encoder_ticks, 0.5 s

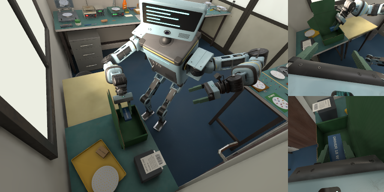R joints 100 13 -64 90 -118 62 5, 595 93 124, 35 65 -68, 89 -46 1, 41. L joints 91 134 -53 139 -14 41 -83, 333 347 286, 60 -64 -49, -80 -54 -28, 110. Torso joints 336. Base. Camera 914 427 828, -54 -38 -75, -65 75 9
3182,2201,1321,3076,706,2758,2110,41,3084,3570,1446,3629,1893,2511,1107,110,336,0,0,2048

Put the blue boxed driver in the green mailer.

3176,2052,1285,2836,685,2671,2027,38,3085,3570,1446,3629,1894,2512,1106,110,336,0,0,2048
